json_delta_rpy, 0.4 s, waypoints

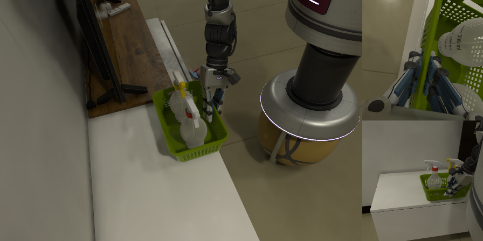R 426 36 75, 23 37 -90, 97 0 25, 9. Camera 628 545 715, -12 -62 -77, -96 28 -7

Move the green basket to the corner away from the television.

{"arm": {"position": {"x": 0.3, "y": -0.4, "z": -18.6}, "rotation": {"roll": 0.0, "pitch": -0.1, "yaw": 0.0}, "grip": 0.00}}
